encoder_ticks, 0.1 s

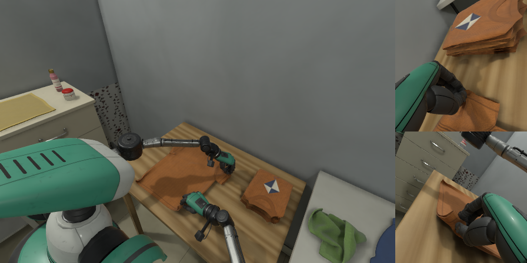R joints 67 79 -67 124 141 -41 -71, 411 -104 33, -1 51 -86, 15 85 50, 0, tips 17 50 120, 21 60 126, 4 54 124, -13 51 122, -28 53 109. L joints 108 -3 -97 46 99 -44 -5, 685 -152 43, 5 -8 -100, -62 78 -9, 0, tips 17 -51 120, 16 -61 127, 4 -50 123, -12 -50 122, -28 -52 109. Torso joints 127. Base. Camera 88 -400 812, 62 47 -63, 62 -79 3
2812,2944,1289,3461,3648,1583,1235,0,17,50,120,21,60,126,4,54,124,-13,51,122,-28,53,109,3272,2018,946,2570,3176,1553,1996,0,17,-51,120,16,-61,127,4,-50,123,-12,-50,122,-28,-52,109,127,0,0,2048

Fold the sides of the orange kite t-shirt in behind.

2813,2943,1289,3460,3647,1583,1236,0,20,73,107,20,37,116,5,47,120,-13,52,122,-28,54,109,3280,2027,953,2578,3178,1543,1995,0,19,-73,107,20,-36,117,5,-45,121,-12,-50,122,-27,-51,109,127,0,0,2048
